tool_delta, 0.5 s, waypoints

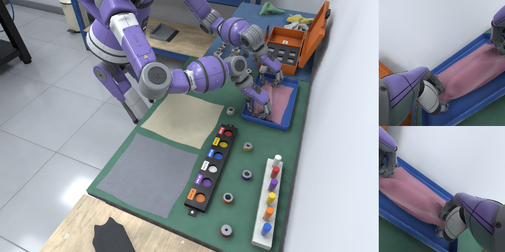R 262 713 746, 3 100 -1, 92 -3 -39, 22, tips 16 32 122, 21 67 125, 4 70 124, -12 68 122. L 346 711 927, 3 100 -1, -92 4 40, 24, tips 16 -30 123, 21 -68 125, 4 -70 125, -13 -68 122. Base. Camera 731, 0 73 68, 100 0 0

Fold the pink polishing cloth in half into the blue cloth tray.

R500495501501500500488t500506499i500495499m500494500r500494500 L500506501498500500488t500493499i500506499m500505500r500505500
